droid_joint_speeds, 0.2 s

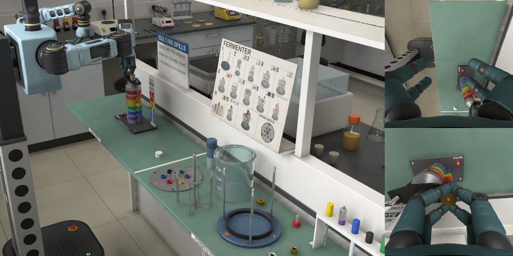R joints 93 -3 -90 65 -87 91 163, 482 81 249, 0 0 -100, 8 100 0, 0, tips 20 -2 127, 19 5 131, -19 3 129, -19 -3 130. L joints 105 82 -89 127 -79 102 45, 363 313 310, 0 0 -100, 100 -1 0, 60, tips 19 38 120, 19 -38 120, -19 -38 120, -19 38 120. Torso joints 757. Base. Camera -360 -1960 925, 46 79 -41, 86 -51 0

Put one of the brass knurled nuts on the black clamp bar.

[0.01, 0.03, 0.01, 0.05, 0.00, 0.01, -0.17, 0.93, 0.000, -0.100, 0.040, 0.000, 0.154, 0.074, 0.000, 0.150, 0.070, 0.000, -0.151, 0.070, 0.00, -0.01, 0.00, 0.01, 0.00, 0.00, 0.01, 0.46, 0.000, 0.000, 0.000, 0.000, 0.000, 0.000, 0.000, 0.000, 0.000, 0.000, 0.000, 0.000, 0.000, 0.000, 0.000, 0.00]
